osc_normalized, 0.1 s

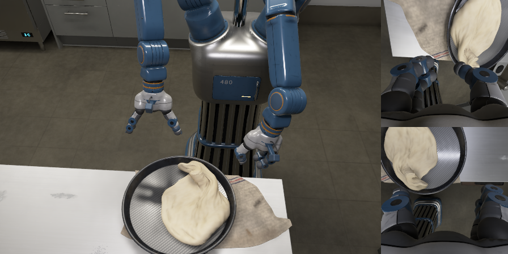R 523 -266 201, 40 -2 -91, -4 -100 0, 115, tips 0 -71 116, 15 70 117, -15 70 118. L 586 27 153, 14 -28 -95, 22 -93 31, 30, tips 0 27 116, 15 -26 117, -15 -26 117. Camera 1156 -111 925, -66 -5 -75, -7 100 -1

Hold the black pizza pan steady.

done
